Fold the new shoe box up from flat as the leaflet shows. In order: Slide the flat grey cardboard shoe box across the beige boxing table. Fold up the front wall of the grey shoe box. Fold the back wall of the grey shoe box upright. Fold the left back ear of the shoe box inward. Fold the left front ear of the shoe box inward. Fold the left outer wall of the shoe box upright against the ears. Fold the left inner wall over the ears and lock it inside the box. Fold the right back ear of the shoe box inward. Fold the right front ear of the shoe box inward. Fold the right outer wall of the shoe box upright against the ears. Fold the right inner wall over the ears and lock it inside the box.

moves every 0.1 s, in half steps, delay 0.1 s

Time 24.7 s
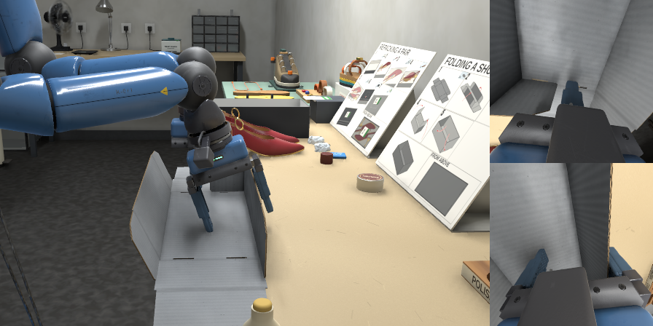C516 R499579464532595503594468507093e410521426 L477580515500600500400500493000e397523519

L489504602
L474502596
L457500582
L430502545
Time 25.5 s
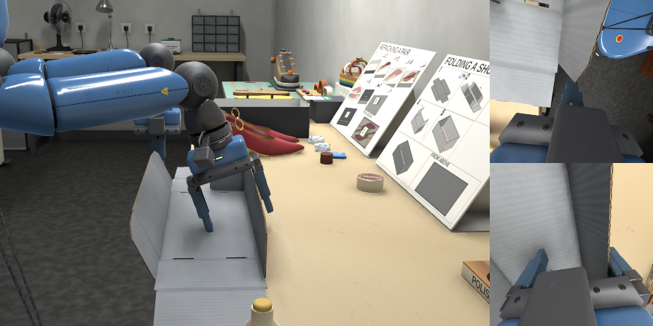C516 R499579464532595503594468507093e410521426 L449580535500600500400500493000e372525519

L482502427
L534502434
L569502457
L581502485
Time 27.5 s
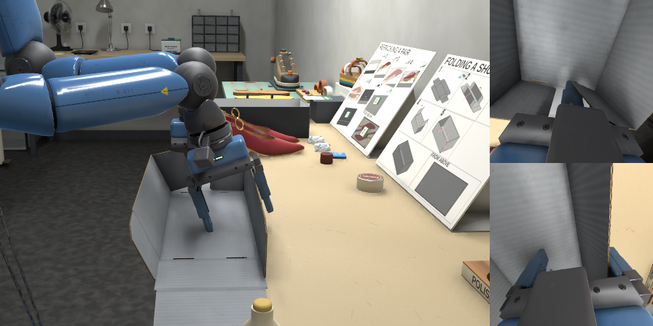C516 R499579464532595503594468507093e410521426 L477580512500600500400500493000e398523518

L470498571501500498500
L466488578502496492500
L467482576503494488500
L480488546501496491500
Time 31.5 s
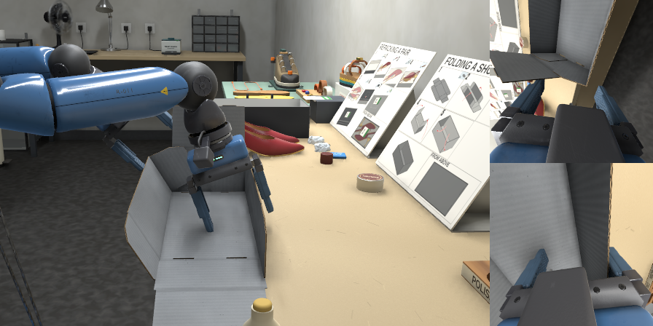C516 R499579464533595502594467507093e410521426 L460561511570571506429571495094e342518530

L517494443498502503500
L529498445499502506500
L546500457500500512500
L558506471498500520500
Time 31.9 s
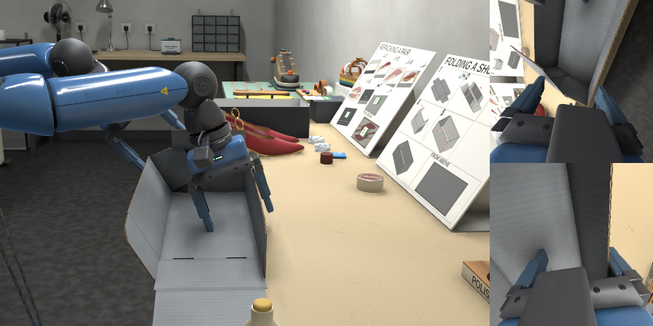C516 R499579464533594502594467507093e410521426 L466560500567574506426567494094e354522530

L568512482498502524500
L555522488499500530500
L530532488498500536500
L512528491497500526500
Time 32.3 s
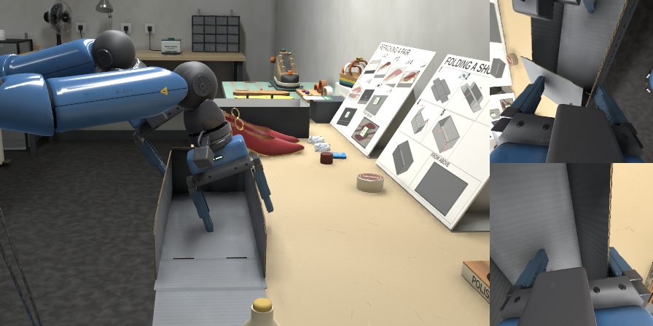C516 R499579464533594502594467507093e410521426 L476564497549587504413549494094e373525521

L505514496498500511500
hold
hold
L505514503498500515500
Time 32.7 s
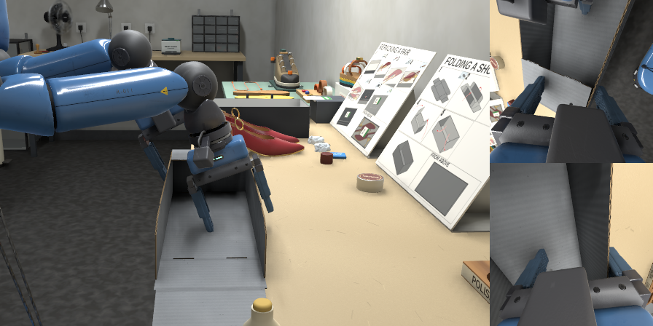C516 R499579464533594502594467507093e410521426 L476566496545589504411545493094e376526520

L508526507498502531500
L507532511497502537500
L504530516497500537500
L500526523498500536500
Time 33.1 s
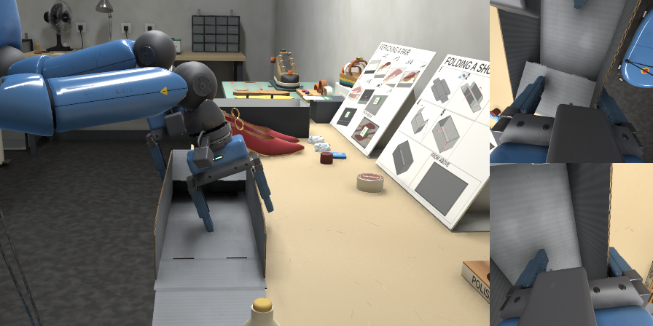C516 R499579464533594503594467507093e410521426 L477571498522598501403522493094e388525517

L498524527500500532500
R501518498 L495520529500500528500
R501522498 L496518528500500521500
R501524498 L499530522
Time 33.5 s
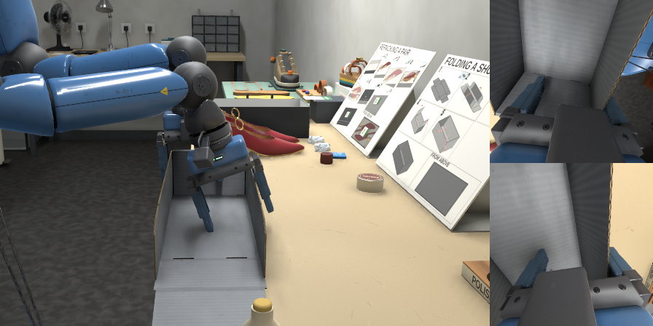C516 R499579464533594503594467507093e410521426 L476575504501600500400501494094e397523517

R501528498 L502540517
L499536525
L500522532502496504500
L501510531
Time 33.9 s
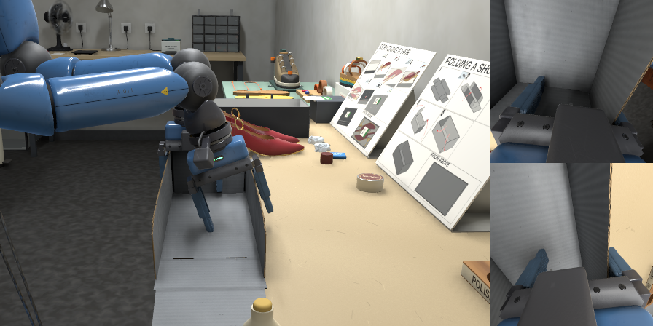C516 R499579464532595503594468507092e410521426 L475581506500600499400500496094e396523517

L504506525
L503510523
L503514518500492500500
L504522516498492499500
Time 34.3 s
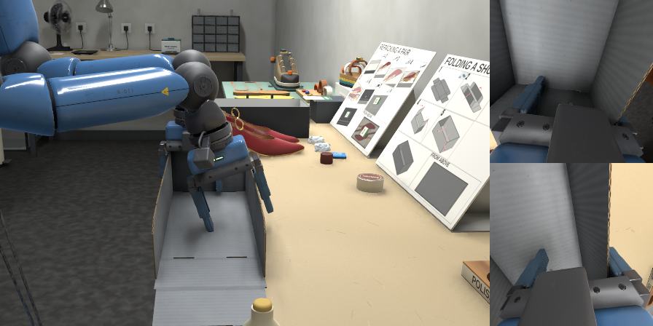C516 R499579464532595504594468506092e410521426 L475581508501600500400501497094e396523517

L505530515498492499500
L503534511500490500500
L503532506
L502534504
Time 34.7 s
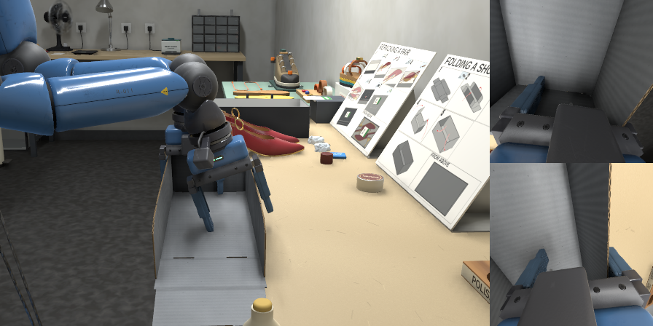C516 R499579464533594503594467506092e410520426 L476583508503600501400503497094e396523518

L503536502
L503536502
R503526499 L503534502
R503520499 L497520501499492502500
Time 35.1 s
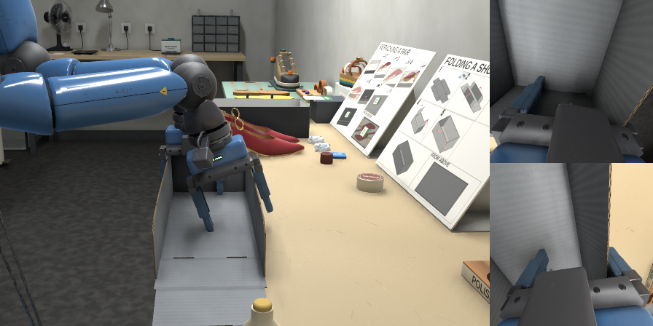C516 R499579464533594503594467506092e410521426 L476583508502600500400502497094e396523518

R503512499 L492504498499492502500
R508496502 L488490493501492503500
R514480504 L488478488
R511480504 L495478493
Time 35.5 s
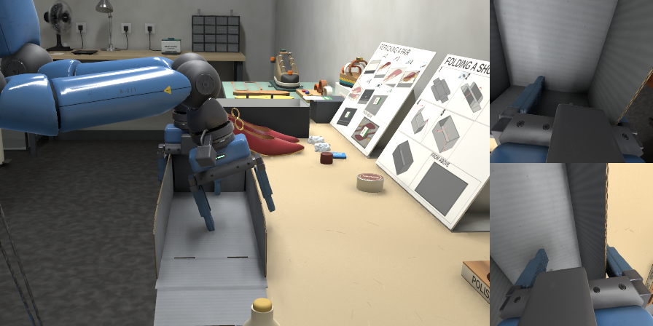C516 R501578465532595502594467507094e411521426 L474581506499600500400499495094e395524517

hold
hold
hold
hold
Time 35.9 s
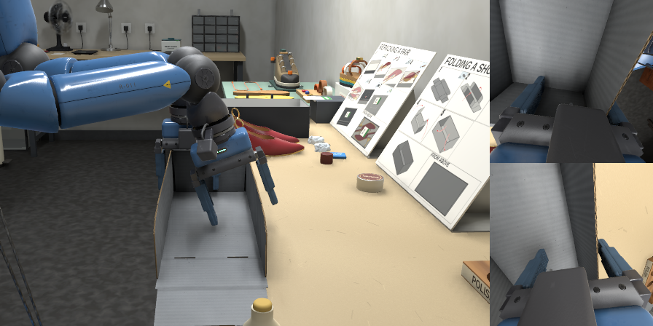C516 R501576465534594503594466507094e410521426 L474579506500600500400500494094e394524517

hold
L498500499
L497500498
hold
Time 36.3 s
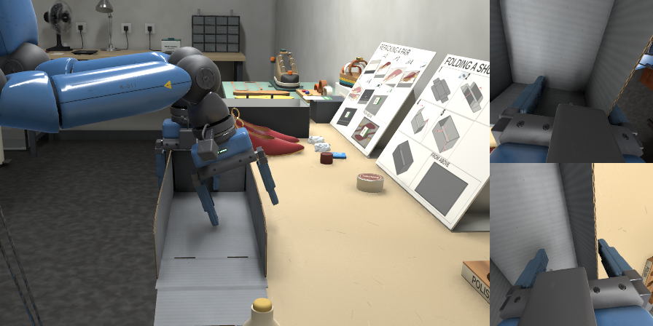C516 R501576465534594503594466507094e410521426 L473580506500600500400500494094e394524517

hold
hold
R512476503500500500460 L501476498499500497500
R524448502499500502460 L503448495500500493500
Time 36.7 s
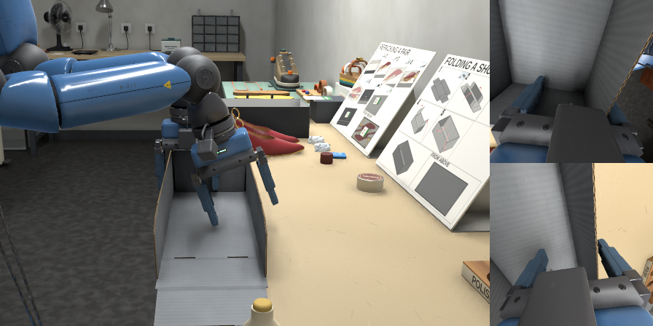C516 R501576465534594502594466507094e410521426 L473579506500600500400500494094e394524517

R528426491499500506460 L502426492500500488500
R524422475500500512500 L502412492501500487500
R524434454500500516500 L507410483502500489500
R528452435499500518460 L514422471502500492500
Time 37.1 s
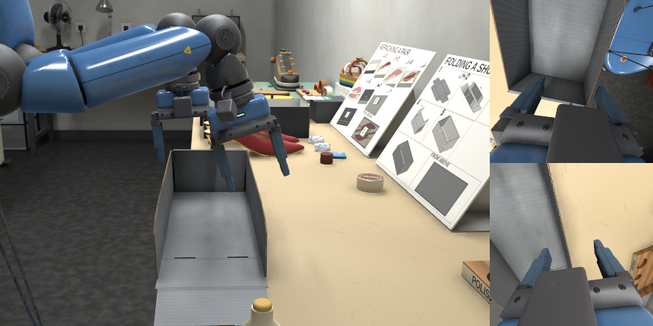C516 R507560462529596502596471507072e417518428 L474562504509600500401509494094e392524517

R534476422499500518460 L530460448500500500500
R534496413497500517460 L544502428498500511500
R533504411497502517460 L549526424498500515500
R531508414498502515460 L542542432499500513500
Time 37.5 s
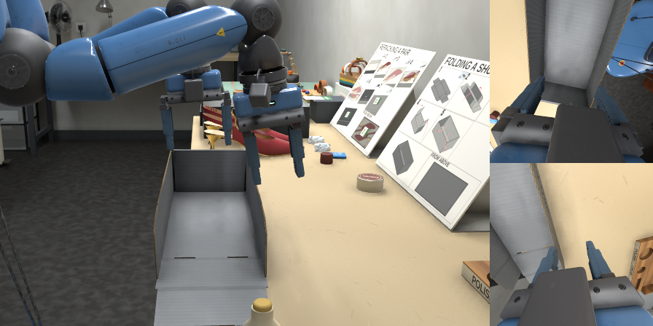C516 R514556444516599501599484507047e428513425 L481556492507600501400507494094e402522513

R524528426499500513460 L523564453499500509500
R515554439499500513500 L506584474
R507574460498500511500 L498596487499498502500
R497584477498500508500 L498592492
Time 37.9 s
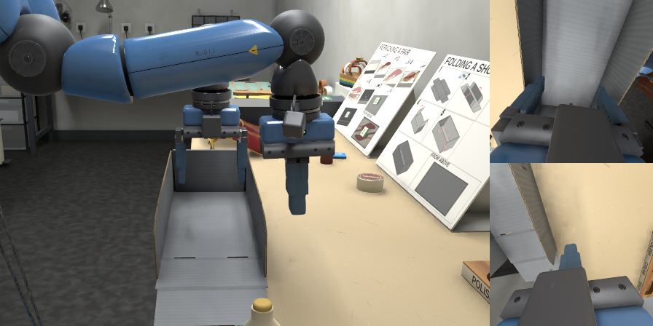C516 R519567428504600501600496507000e438508419 L486574482500600501400500493094e410518508

R478576487499500506500 L499562497
R463560488500500504500 L500530500
R470534492 L498514499
R485508498 L498512499
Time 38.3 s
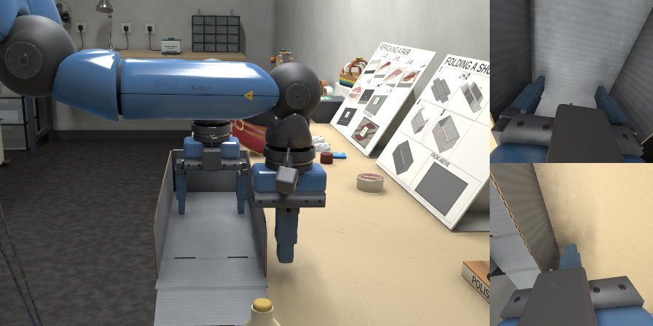C516 R514580426500600500600500507000e435510418 L486583482500600500400500493094e410518508

R480500498 L497514501
R466500494 L497518501
R454502496 L497520501
R448502502
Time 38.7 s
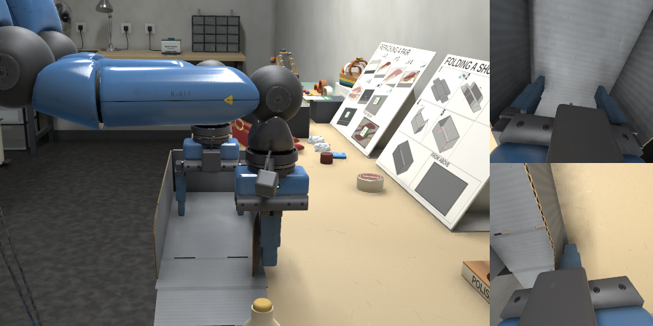C516 R506580425501600500600499507000e427514417 L486583482500600500400500493094e411518508

R445504519
R448502537
R462502550
R477502556
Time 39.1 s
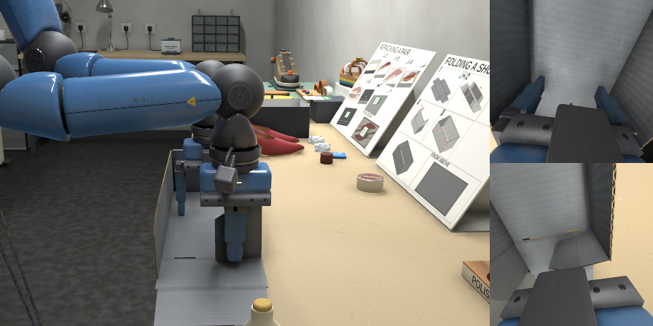C516 R495580432501600500600499507000e417519418 L486583482500600500400500493094e411518508

R493502556
R506502554
R519500546
R527500537
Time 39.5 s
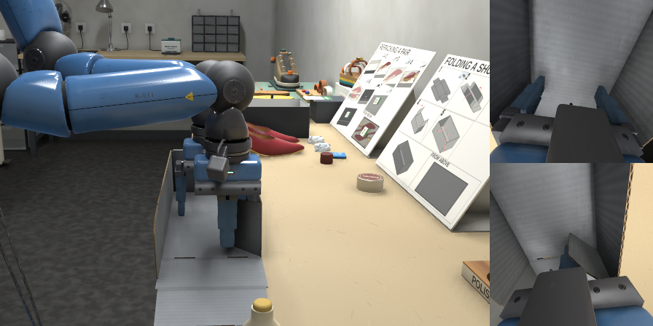C516 R495580443500600500600500507000e419518422 L486583482500600500400500493094e411518508

R521500528
R509502521
hold
hold
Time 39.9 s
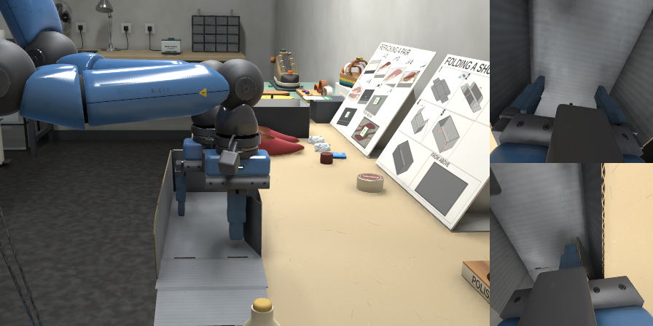C516 R497580448500600500600500507000e422517424 L486583482500600500400500493094e411518508

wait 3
R504502500
hold
R505502499
hold
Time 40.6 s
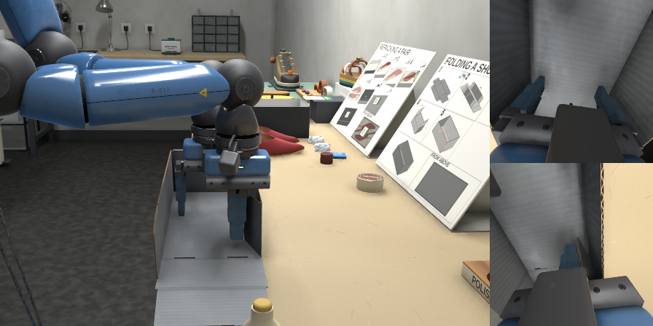C516 R498580448500600500600500507000e422517424 L486583482500600500400500493094e411518508

R503502499
R498502499
R476502498
R452502491
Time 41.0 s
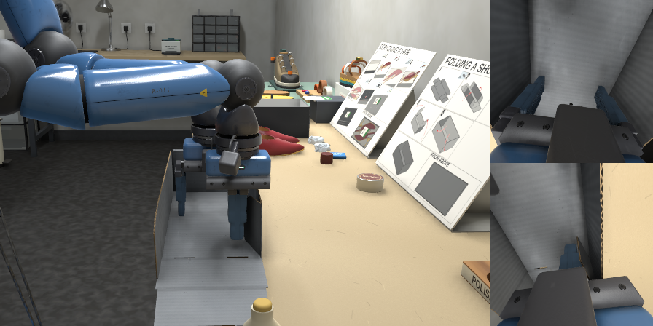C516 R498580448500600500600500507000e422517424 L486583482500600500400500493094e411518508

R436502474
R437502454
R462504427
R490502406
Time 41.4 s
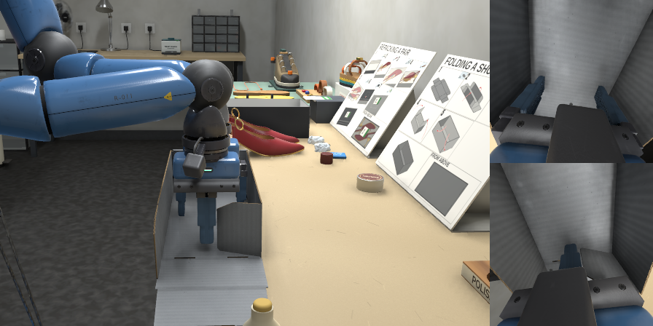C516 R485580442501600500600499507000e408522419 L486583482500600500400500493094e411518508

R504502398
R504502398
R490502402
R472502412
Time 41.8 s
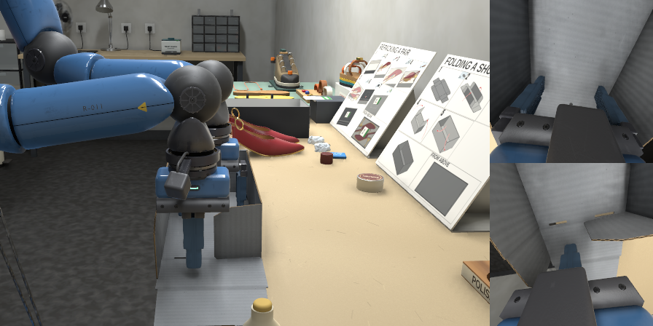C516 R483580421501600501600499507000e404523414 L486583482500600500400500493094e411518508

R444502442
R418502478
R419502515
R442502545
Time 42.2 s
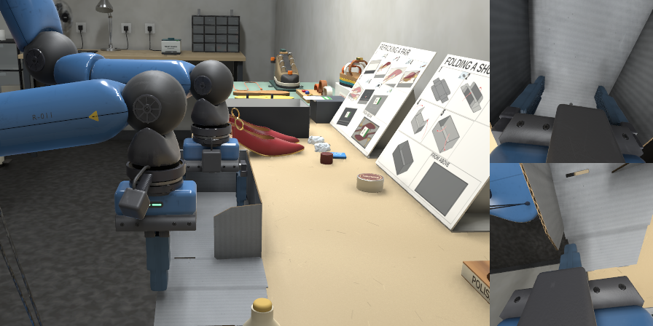C516 R471580408501600500600499507000e392525412 L486583482500600500400500493094e411518508

R488502565
R527502569
R540502542
R540502511
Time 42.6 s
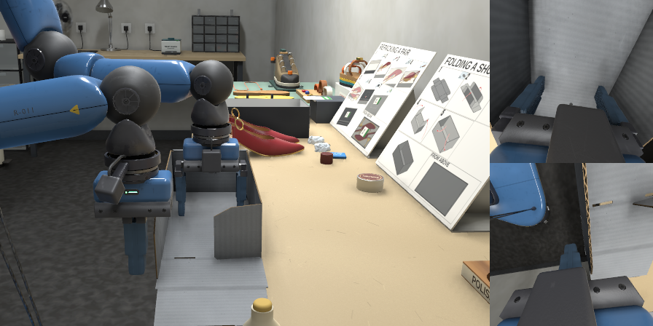C516 R467580421501600500600499507000e389525413 L486583482500600500400500493094e411518508

R545502503
R554500511
R557500529
R553500545
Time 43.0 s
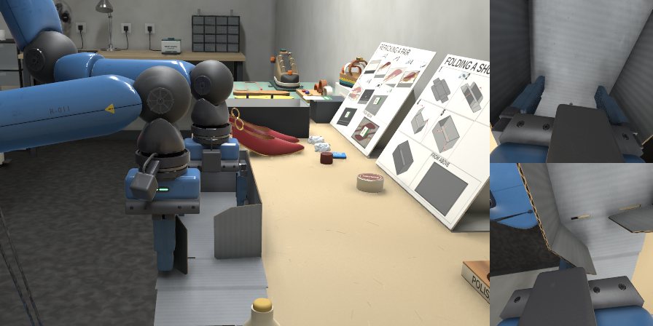C516 R477580423500600500600500507000e399524414 L486583482500600500400500493094e411518508

R536500553
R520502558
R505502556
R493500552
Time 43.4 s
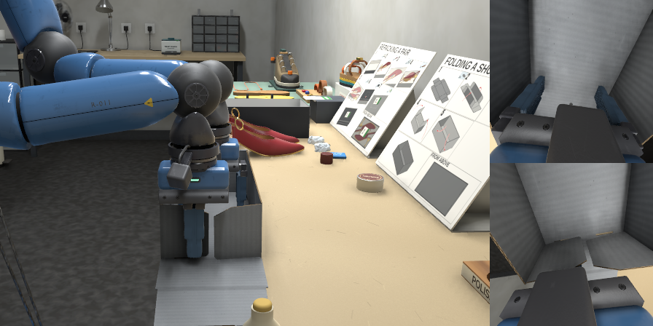C516 R483580435500600500600500507000e406523418 L486583482500600500400500493094e411518508

R482502543
R474502533
R480502526
R496502514
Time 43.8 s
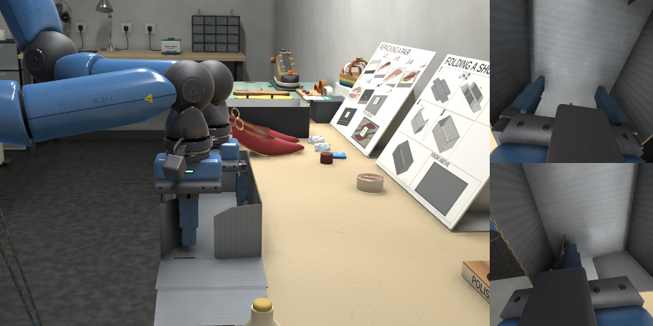C516 R478580444501600500600499507000e403523419 L486583482500600500400500493094e411518508

R521502484
R535502456
R528502444
R514500444
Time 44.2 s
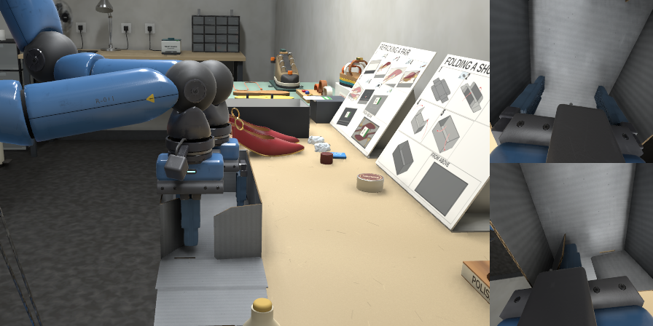C516 R482580439500600500600500507000e406523418 L486583482500600500400500493094e411518508

R495500437
R482500427
R477492420500502493500
R479482421501506487500
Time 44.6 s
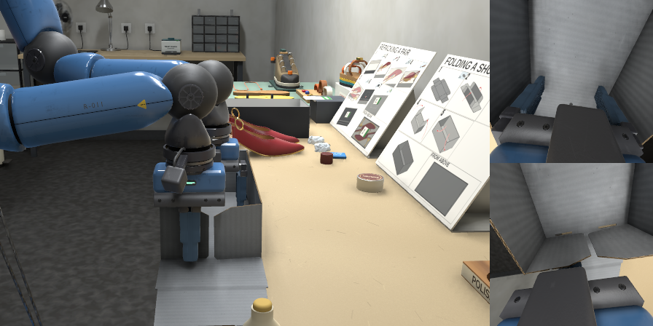C516 R480580424501600500600499506000e399524414 L486583482500600500400500493094e411518508

R488486449499504490500
R498496483
hold
hold
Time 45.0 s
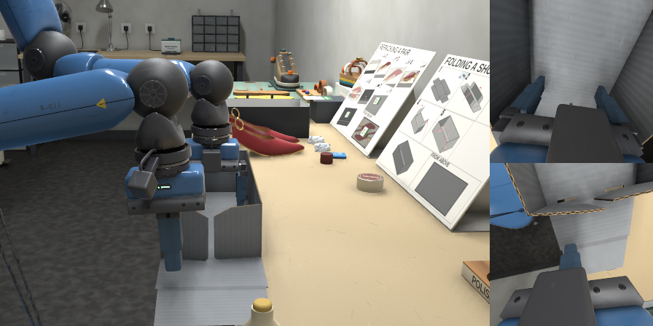C516 R478577415507600500600493504000e394525413 L486583482500600500400500493094e411518508

hold
R487504499501506491540
R468506500500510479540
R450508499497514470540
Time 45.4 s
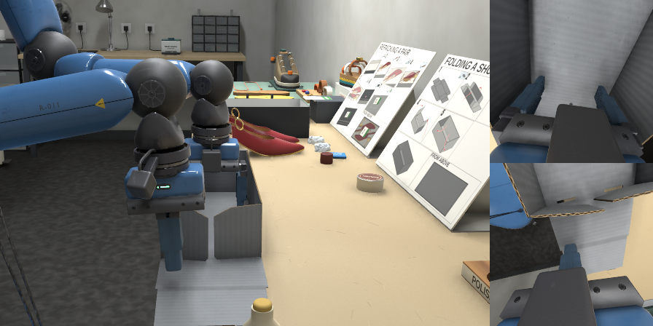C516 R477577415510600500599490503000e392525413 L486583482500600500400500493094e411518508

R442508496496518463540
R442514496497518461540
R446520497498516460540
R461532496496514459540
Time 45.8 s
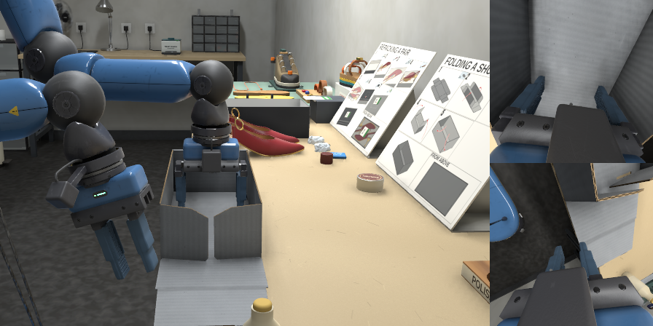C516 R463579415538592494592461490045e358522409 L486583482500600500400500493094e411518508

R476546498494512459540
R492562498494508459527
R504570498494504462500
R522566499496502475500
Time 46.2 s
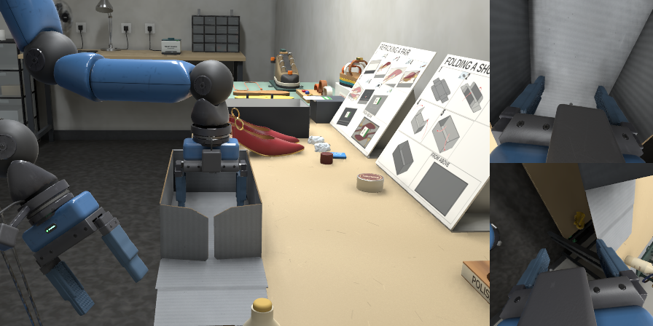C516 R457591414564576487575435485093e349518402 L486583482500600500400500493094e411518508

R541554496
R549542491
R544534491
R531512495
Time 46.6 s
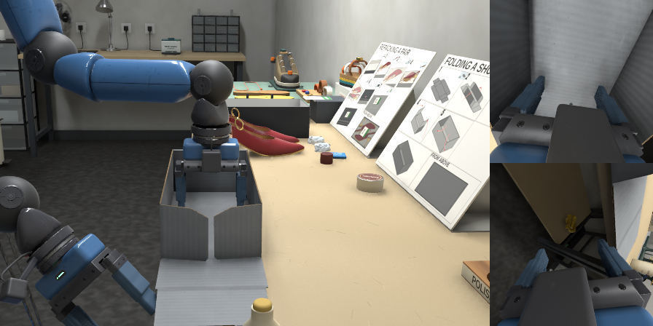C516 R464601413569570485569429486093e356521406 L486583482500600500400500493094e411518508

R513486498
R503470502500498500500
R500464504500494500500
R499462509500492500500
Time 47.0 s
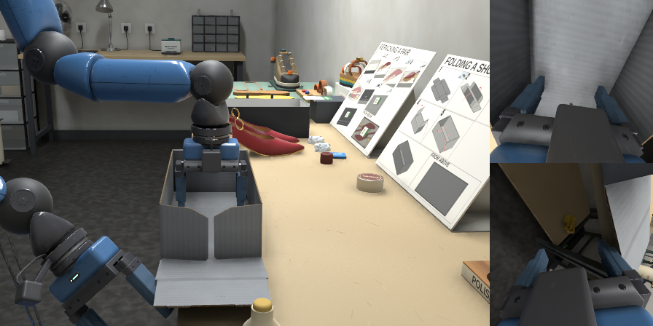C516 R468598413570570486569429487093e356521407 L486583482500600500400500493094e411518508

R499462513500490500500
R502462517500488500500
R501462519500488500500
R501454519502488501500
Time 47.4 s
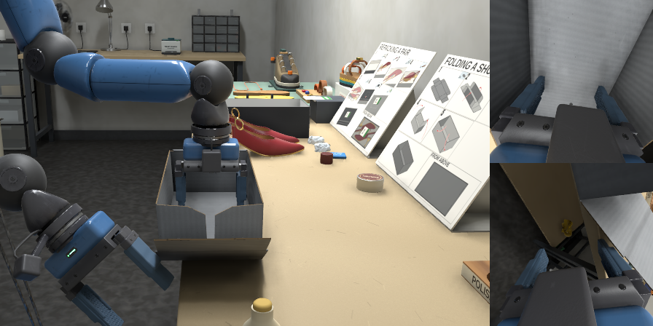C516 R467590415570570491570429491093e353520406 L486583482500600500400500493094e411518508

R503446515502488501500
R502434520500484500500
R503424530500478500500
R502422548500480500500
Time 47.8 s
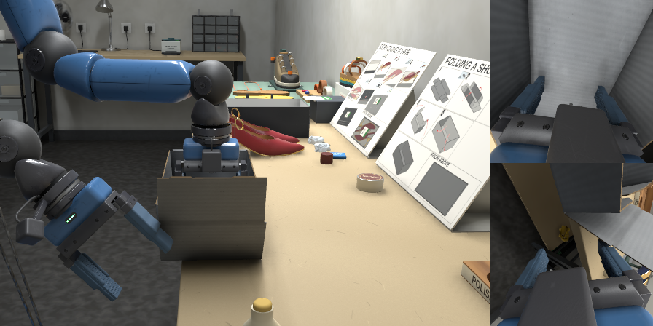C516 R467578419571570499570429498093e349518406 L486583482500600500400500493094e411518508

R500426563
R500444560
R501468549
R504486549501500503500
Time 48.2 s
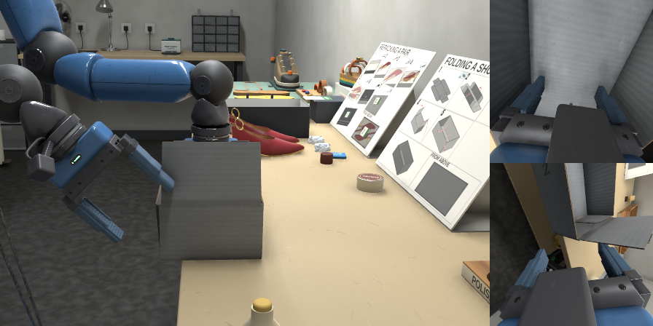C516 R466562431571570505570429505093e351518399 L486583482500600500400500493094e411518508

R509494556
R522498557500498507500
R540502551499498513500
R548506537498500520500
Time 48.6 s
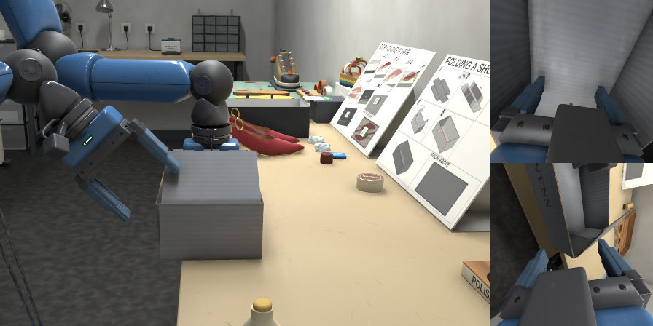C516 R468560442569572505572431505094e360521397 L486583482500600500400500493094e411518508

R546512524498500524500
R534522517499500530500
R519532516499500534500
R508528509498500527500
